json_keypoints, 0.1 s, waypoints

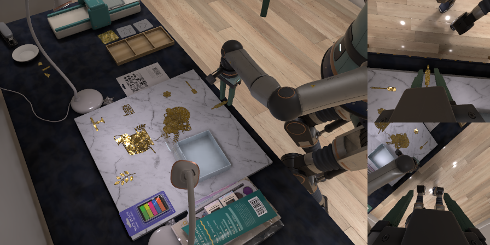R 408 44 1121, 0 0 -100, 0 -100 0, 80. L 478 142 779, -1 0 -100, -83 56 1, 28. Camera 411 968 1708, 16 -58 -80, -97 -26 -1
{"right": {"points": [408.2, 44.0, 1241.3, 408.2, 94.1, 1121.3, 408.2, -5.9, 1121.2]}, "left": {"points": [478.9, 142.6, 898.8, 457.7, 155.9, 779.0, 497.4, 128.9, 778.6]}}

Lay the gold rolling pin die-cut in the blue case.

{"right": {"points": [408.2, 44.0, 1241.1, 408.2, 94.1, 1121.2, 408.2, -5.9, 1121.1]}, "left": {"points": [478.5, 140.3, 898.7, 459.3, 156.3, 778.9, 495.1, 124.3, 778.5]}}
